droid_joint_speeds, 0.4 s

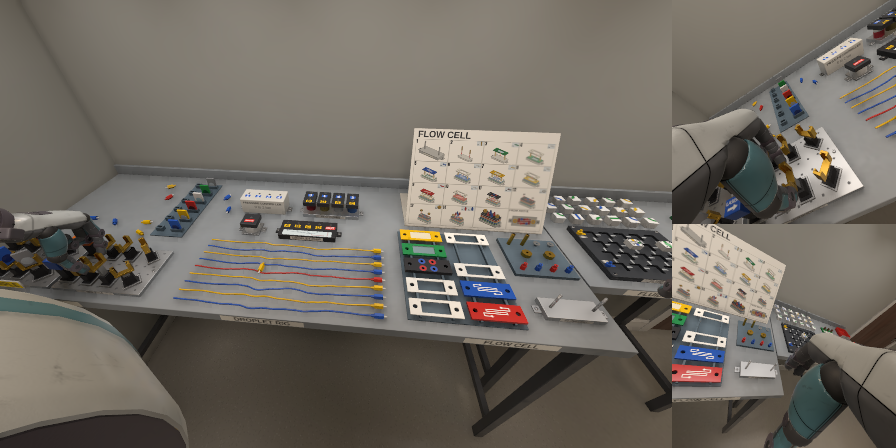R joints 77 54 -36 131 -128 100 -127, 629 -230 222, 0 0 -100, 100 0 0, 119, tips 21 -14 152, 30 130 154, 6 130 155. L joints -11 28 81 121 59 -90 -4, 203 768 97, 1 -1 -100, -83 -55 -1, 20, tips 21 -31 153, 22 -86 154, 9 -56 79. Torso joints 453. Base. Head 36 40. Camera 198 50 560, 62 45 -64, 59 -81 0

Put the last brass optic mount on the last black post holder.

[0.00, 0.00, 0.00, 0.00, 0.00, 0.00, 0.00, 0.00, 0.000, 0.000, 0.000, 0.000, 0.000, 0.000, 0.000, 0.000, 0.000, 0.00, -0.01, 0.00, 0.00, 0.00, 0.00, 0.00, 0.96, 0.000, 0.000, 0.000, 0.000, 0.000, 0.000, 0.000, 0.000, 0.000, 0.000, 0.000, 0.000, 0.000, 0.00, 0.00]
